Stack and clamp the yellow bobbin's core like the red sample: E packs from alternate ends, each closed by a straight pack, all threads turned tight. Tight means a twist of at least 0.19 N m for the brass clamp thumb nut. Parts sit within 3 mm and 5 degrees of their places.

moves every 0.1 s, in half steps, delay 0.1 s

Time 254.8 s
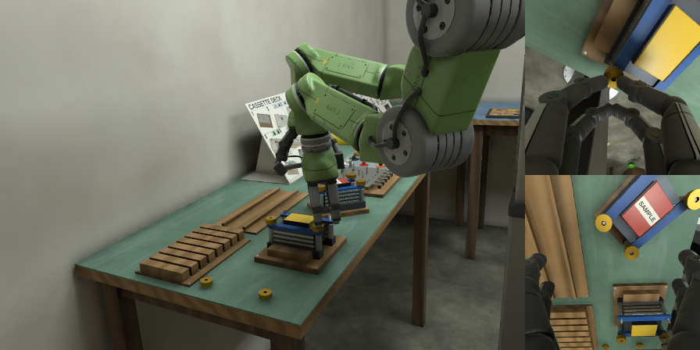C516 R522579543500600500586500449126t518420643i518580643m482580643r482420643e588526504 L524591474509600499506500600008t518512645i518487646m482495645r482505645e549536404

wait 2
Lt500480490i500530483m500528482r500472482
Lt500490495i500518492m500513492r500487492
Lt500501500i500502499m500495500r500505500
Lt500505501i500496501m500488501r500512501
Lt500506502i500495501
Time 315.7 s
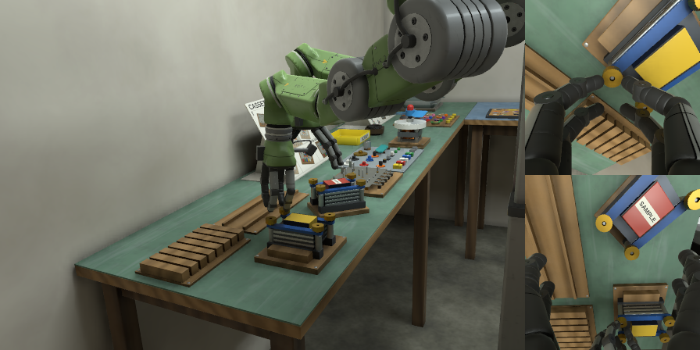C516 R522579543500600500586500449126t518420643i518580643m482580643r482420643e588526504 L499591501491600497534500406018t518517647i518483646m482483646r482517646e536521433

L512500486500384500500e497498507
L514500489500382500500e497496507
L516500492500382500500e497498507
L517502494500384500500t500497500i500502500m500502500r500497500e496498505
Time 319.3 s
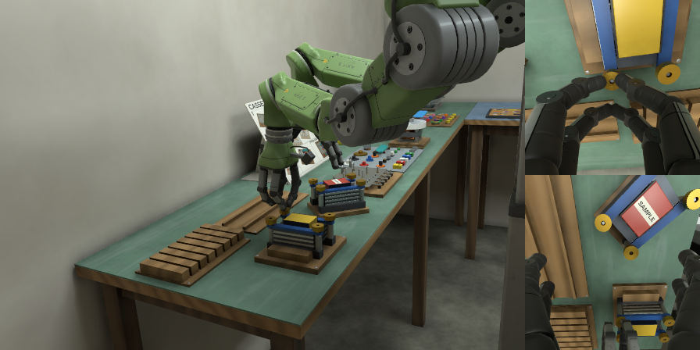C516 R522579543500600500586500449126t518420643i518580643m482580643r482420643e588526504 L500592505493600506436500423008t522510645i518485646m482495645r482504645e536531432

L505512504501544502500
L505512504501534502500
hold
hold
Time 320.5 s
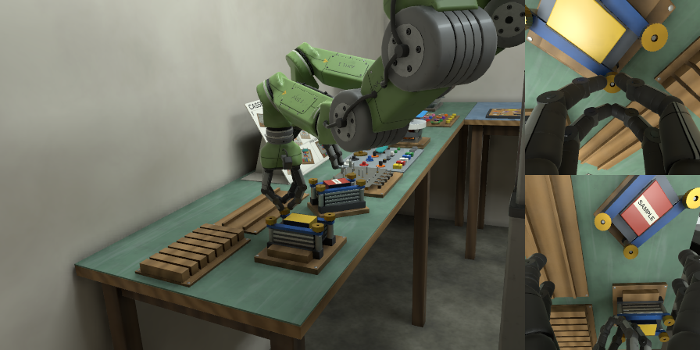C516 R522579543500600500586500449126t518420643i518580643m482580643r482420643e588526504 L503592506499600508401500489007t522509645i518486646m482495645r482504645e536533432

L507512508503526501500
L510512508503546501500
L508512509503534498500
L505512509503514498500
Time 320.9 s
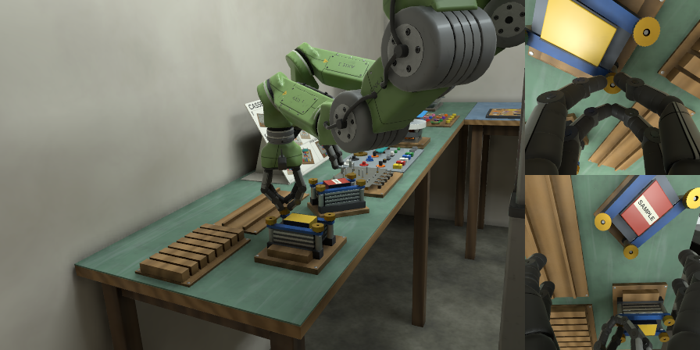C516 R522579543500600500586500449126t518420643i518580643m482580643r482420643e588526504 L503592506500600508400499507006t523508645i518486646m482495645r482504645e536533432

hold
hold
L506504510t497477487i500536478m500533477r500466475
L504498511t497483491i500529485m500525485r500475484
L505496513t497497498i500511496m500505496r500496496
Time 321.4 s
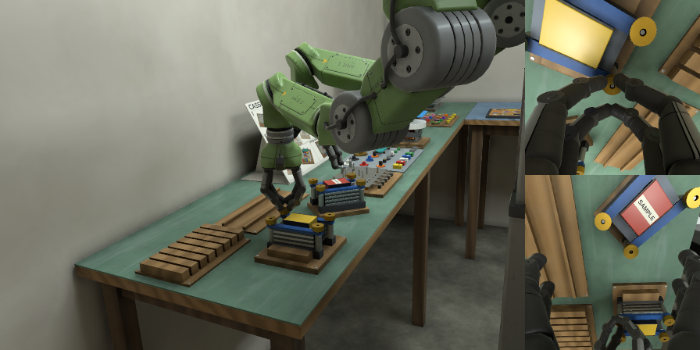C516 R522579543500600500586500449126t518420643i518580643m482580643r482420643e588526504 L503592505500600508401499510005t522508645i518487646m482495645r482504645e536533431

Lt497508501i500498500m500490501r500511500
Lt497510502i500496501m500489502r500512501
Lt498509502i500495501m500490502
Lt498504501
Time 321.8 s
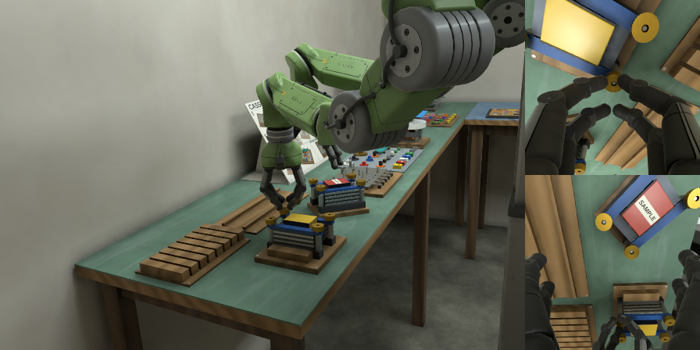C516 R522579543500600500586500449126t518420643i518580643m482580643r482420643e588526504 L504591507501600509401500510012t520514646i518486646m482489645r482511645e536533432

L501500497502498499500t499500500i500499500
L496498498500478500500
L493494500500456500500t500499500
L493494500501446502500
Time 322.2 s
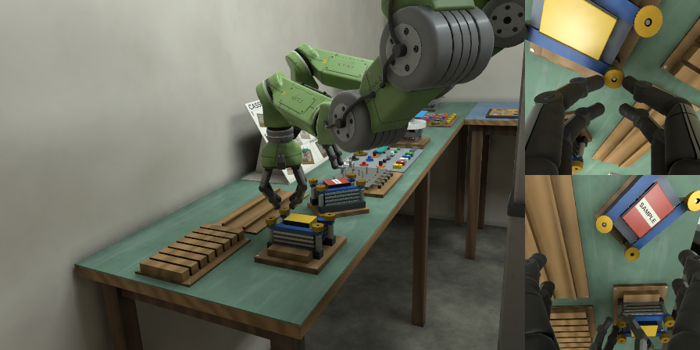C516 R522579543500600500586500449126t518420643i518580643m482580643r482420643e588526504 L504592507501600509400500504018t518517646i518483646m482483646r482516646e536533432

L492498498501444502500
L493502497500444500500
L492502495500444500500t500497500i500502500m500503500r500498500
L494502494500446500500t500495500i500504500m500505500r500496500
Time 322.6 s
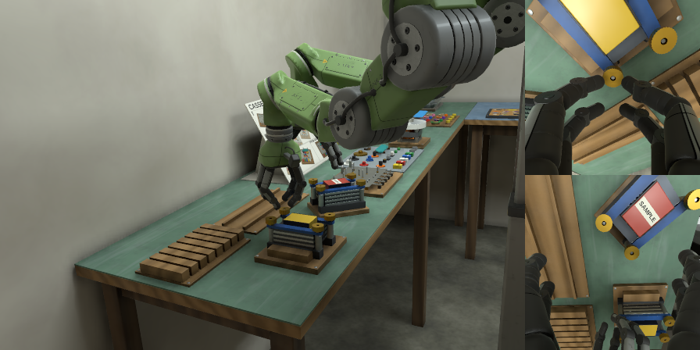C516 R522579543500600500586500449126t518420643i518580643m482580643r482420643e588526504 L502591507497600509407500462018t518517647i518483646m482483647r482516646e536532432

L496502493500450500500t500495500i500504500r500495500
L497500495500468500500t500495500i500505500m500505500r500495500
Lt500495500i500505500m500505500r500495500
Lt500495500i500501500m500505500r500495500
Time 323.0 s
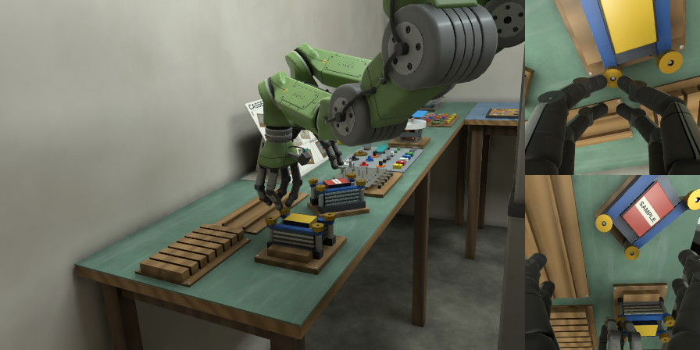C516 R522579543500600500586500449126t518420643i518580643m482580643r482420643e588526504 L500591506494600507426500433010t518512647i518486647m482488647r482512646e536531432

Lt500500499m500505500r500495500
L502504499500504500500t500500499i500500499m500505500r500495500
L506510499500526500500t500493497i500510496m500507497r500493497
L509514499500550500500t500482492i500524489m500521488r500479488
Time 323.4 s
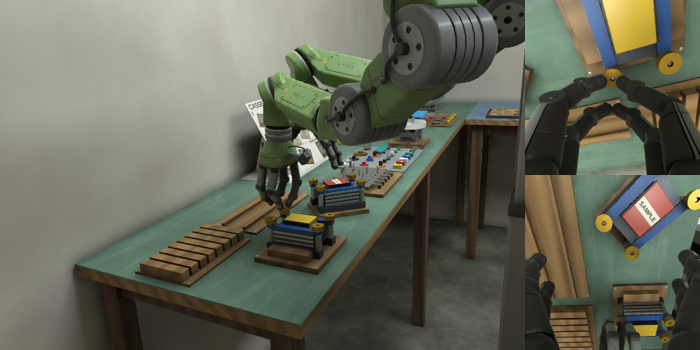C516 R522579543500600500586500449126t518420643i518580643m482580643r482420643e588526504 L500591506494600507426500433009t518511647i518486647m482493647r482507647e536531432

L511514498500560500500t500473486i500537479m500533477r500468477
L511514498500556500500t499471484i500540475m500534475r500466475
L508514498500536500500t498471483
L507516496500516500500
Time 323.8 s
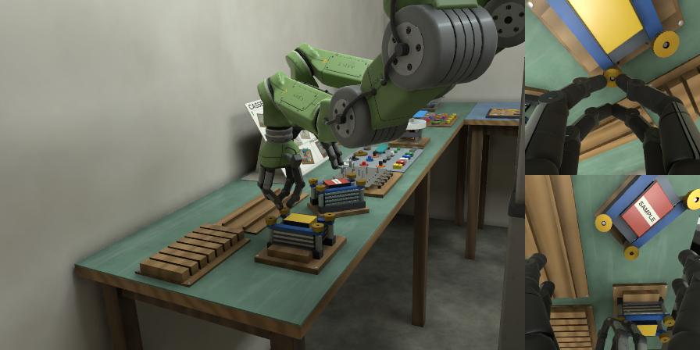C516 R522579543500600500586500449126t518420643i518580643m482580643r482420643e588526504 L502591507497600509406500465008t521510647i518486647m482495645r482505645e536532432

hold
hold
L509516495500540500500
L514516496500568500500
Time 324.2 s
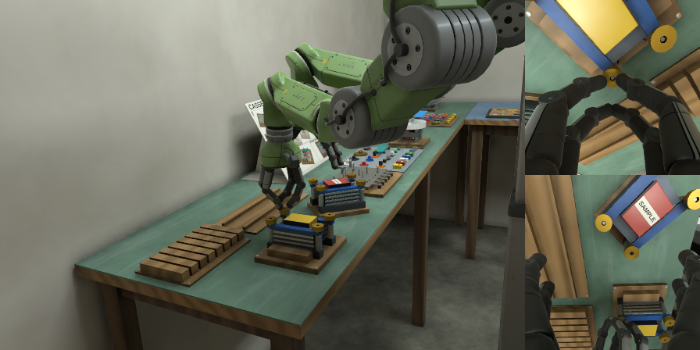C516 R522579543500600500586500449126t518420643i518580643m482580643r482420643e588526504 L502591507497600509405500470009t521511647i518486647m482495645r482505645e536532432

L511516496502552499500
Le501514497
hold
hold
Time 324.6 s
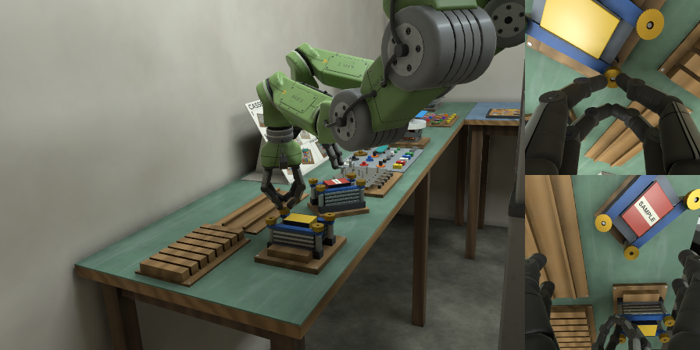C516 R522579543500600500586500449126t518420643i518580643m482580643r482420643e588526504 L503591507500600510400500501008t521510646i518486647m482495645r482505645e536533432

L504508495r500468477
L504502495t497478488i500532482m500525484r500476484
Lt498494496i500512494m500504496r500496496
L503502498500504500500t499505500i500498499m500490501r500510501
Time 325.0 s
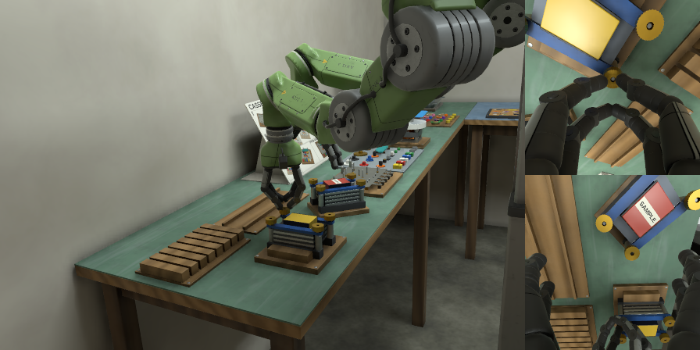C516 R522579543500600500586500449126t518420643i518580643m482580643r482420643e588526504 L503591507500600509400500501008t521511646i518487647m482495645r482505645e536533432

Lt498507500i500496500m500488502r500512502
Lt498507501i500495501m500490502r500510502
Lt498507501i500496501
L500498500i500499500
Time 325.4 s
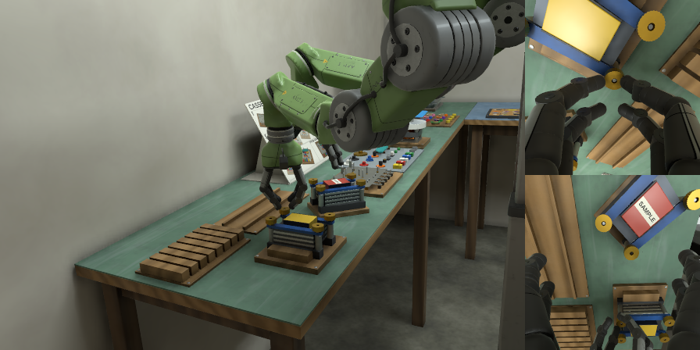C516 R522579543500600500586500449126t518420643i518580643m482580643r482420643e588526504 L504592507500600509400500502017t519517646i518483647m482485646r482516646e537533432

L502490499
L502484496500494500500t500499500
L505488492500458500500t500498500
L509494483500418500500
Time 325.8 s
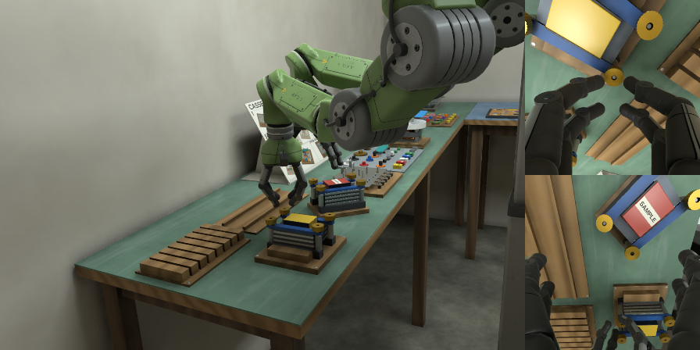C516 R522579543500600500586500449126t518420643i518580643m482580643r482420643e588526504 L504590507500600509400500496020t518519647i518483646m482483647r482517646e537533431

L521496473500400500500
L536498462500396500500e521496462
L548500455500394500500e523496453
Re498506501 L556500450500394500500
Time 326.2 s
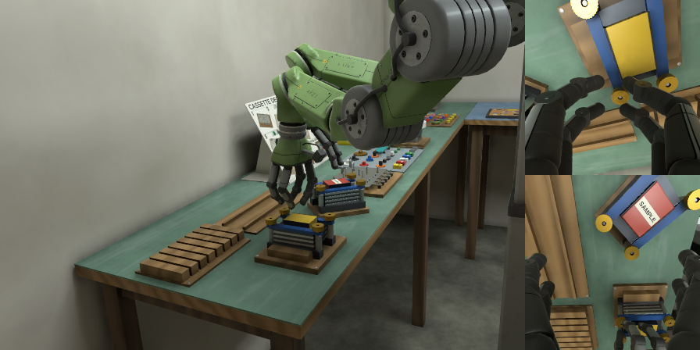C516 R522579543500600500586500449126t518420643i518580643m482580643r482420643e588525504 L509589500493600507430500429018t518517646i518483646m482483647r482517646e540531425

L556500450500396500500
L550500451500396500500
L539500460499396498500
L528502469499396498500
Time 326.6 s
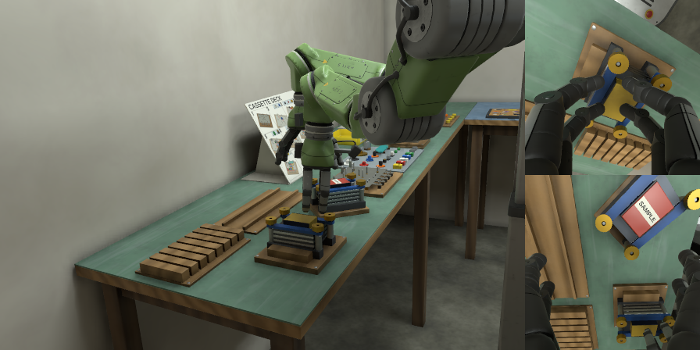C516 R522579543500600500586500449126t518420643i518580643m482580643r482420643e588526504 L521589490490600500501500400018t518517646i518483646m482483647r482517646e544528415

L517506478500394500500
L511510484500394500500e499496503
L512508488500396500500e499502505
L513502490500396500500e499502505
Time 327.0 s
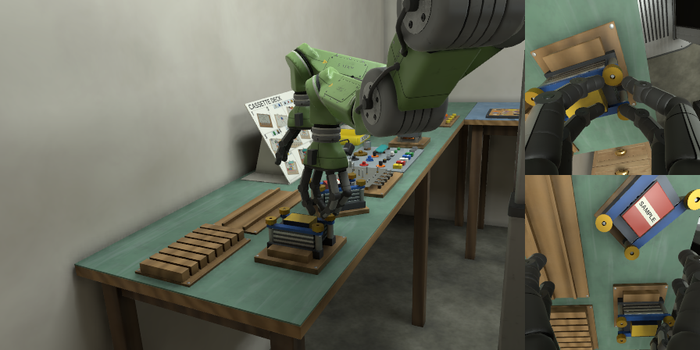C516 R522579543500600500586500449126t518420643i518580643m482580643r482420643e588526504 L524591485493600493572500431018t518517646i518483646m482483647r482517646e544524414

L515500493500396500500e500498504
L516500495500396500500e499500503
L518500499500394500500e501500502
L516502500500394500500t500497500i500502500m500503500r500498500
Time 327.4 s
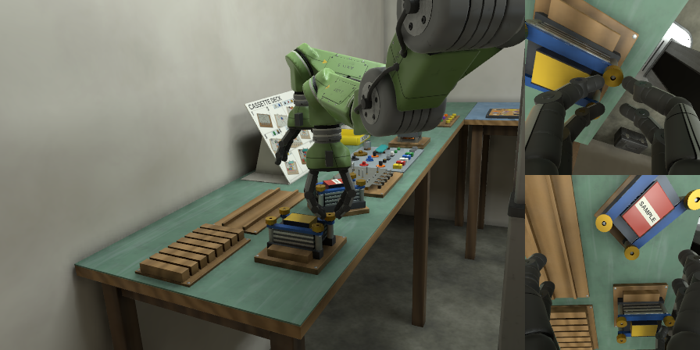C516 R522579543500600500586500449126t518420643i518580643m482580643r482420643e588526504 L528591484500600490600500503018t518517646i518483646m482483647r482517646e544524415

L514502503500396500500t500495500i500504500m500505500r500496500e500496500
L513502506500404500500i500504500r500496500e501502497
L509500504500440500500t500495500i500504500m500505500r500495500
Lt501495500i500505500m500505500r500495500
